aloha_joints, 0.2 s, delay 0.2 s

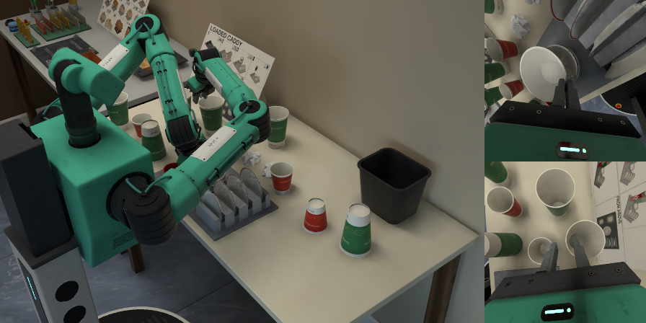R joints 97 -10 -89 64 -82 64 -17, 600 286 176, 10 46 -88, 99 0 11, 29. L joints 116 7 -105 128 91 -88 57, 389 11 131, 36 23 -90, -78 -44 -43, 4. Torso joints 534. Camera -393 -1207 1191, 50 64 -59, 77 -64 -5
[2.029, 0.121, -1.825, 2.231, 1.595, -1.539, 1.000, 0.03, 1.695, -0.172, -1.556, 1.125, -1.428, 1.123, -0.302, 0.27, 0.534]

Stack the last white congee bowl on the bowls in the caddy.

[1.975, 0.076, -1.882, 2.230, 1.523, -1.520, 1.057, 0.00, 1.645, -0.189, -1.587, 1.099, -1.456, 1.082, -0.317, 0.27, 0.534]
